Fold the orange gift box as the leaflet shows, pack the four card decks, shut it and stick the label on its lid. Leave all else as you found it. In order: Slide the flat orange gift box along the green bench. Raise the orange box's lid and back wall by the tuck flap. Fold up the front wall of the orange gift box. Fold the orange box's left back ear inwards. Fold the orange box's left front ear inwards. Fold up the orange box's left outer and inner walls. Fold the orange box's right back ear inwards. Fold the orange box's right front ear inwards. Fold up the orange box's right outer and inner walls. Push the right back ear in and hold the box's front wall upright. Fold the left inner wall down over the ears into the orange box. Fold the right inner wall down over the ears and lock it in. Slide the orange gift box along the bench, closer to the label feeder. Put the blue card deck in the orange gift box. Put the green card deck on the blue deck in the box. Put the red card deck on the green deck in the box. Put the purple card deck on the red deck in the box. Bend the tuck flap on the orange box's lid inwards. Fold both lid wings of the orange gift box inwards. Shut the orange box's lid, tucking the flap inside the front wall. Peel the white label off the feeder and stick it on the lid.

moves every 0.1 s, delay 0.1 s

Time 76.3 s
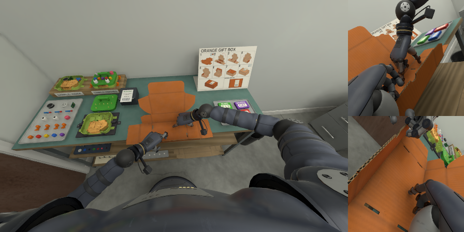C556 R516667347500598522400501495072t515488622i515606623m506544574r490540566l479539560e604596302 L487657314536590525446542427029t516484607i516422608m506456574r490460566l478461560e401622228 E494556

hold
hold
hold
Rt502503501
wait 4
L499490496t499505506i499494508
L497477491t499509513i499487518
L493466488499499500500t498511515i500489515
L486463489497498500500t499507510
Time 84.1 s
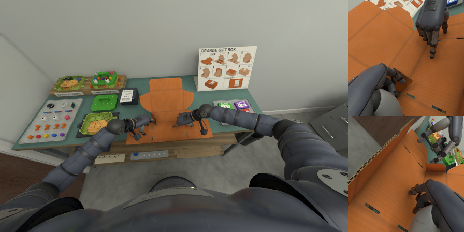C556 R516667347500598522400501495071t515489622i515606624m506544574r490540566l479539560e604596302 L463658337518598504444514418049t515497625i515409625m506456574r490460566l478461560e393615252 E494556

L483501500497501495500
L483501501497500496500
L485501503497500496500
Ri504486504 L487501504498500497500
L490500498502495499500
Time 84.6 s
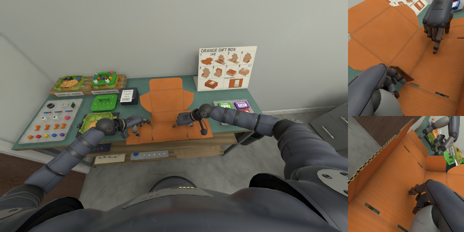C556 R516667347500598522400501495071t515489622i515606624m506544574r490540566l479539560e604596302 L455658337526597500445515418049t515497625i515409625m506456574r490460566l478461560e388610250 E494556

L493498490506490501500
L495497486509488502500
L496497487509487503500
L497497487509487503500
L496497488509488502500
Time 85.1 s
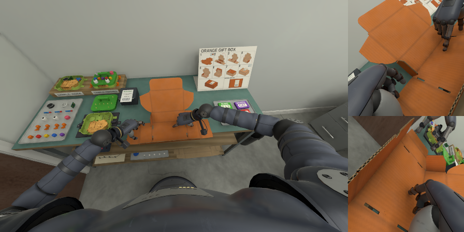C556 R516667347500598522400501495071t516489622i515606624m506544574r490540566l479539560e605596302 L451656330520596520463526411049t515497625i515409625m506456574r490460566l478461560e390613232 E494556

L497499493505493501500
hold
L500501503500500501500
hold
hold
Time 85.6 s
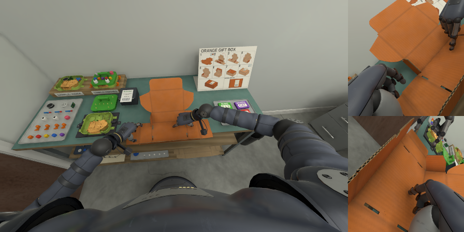C556 R516667347500598522400501495071t516489622i515606624m506544574r490540566l479539560e604596302 L450655329518595526468530410049t515497625i515409625m506456574r490460566l478461560e393615226 E494556

hold
hold
hold
L500501502
hold
L501501502
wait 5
L499499495504495501500
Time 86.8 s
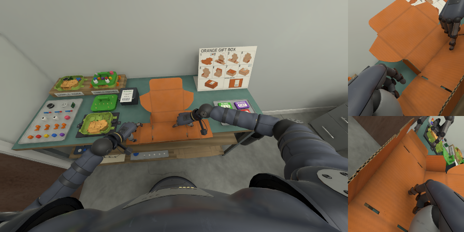C556 R516667347500598522400501495071t516489622i515606624m506544574r490540566l479539560e604596302 L450655329518595526468530410049t515497625i515409625m506456574r490460566l478461560e393615227 E494556

L497498488508489502500
L498500483509487502500
L499502481508488503500
L502505481505492502500
L505508484502496501500
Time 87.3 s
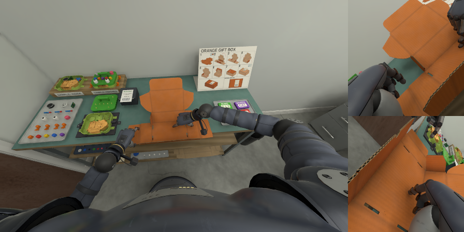C556 R516667347500598522400501495071t516489622i515606624m506544574r490540566l479539560e604596302 L449655320508591541484542410049t515497625i515409625m506456574r490460566l478461560e411621205 E494556

L504506492
L502503499500500500500
hold
Ri503486504
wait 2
L500500501
hold
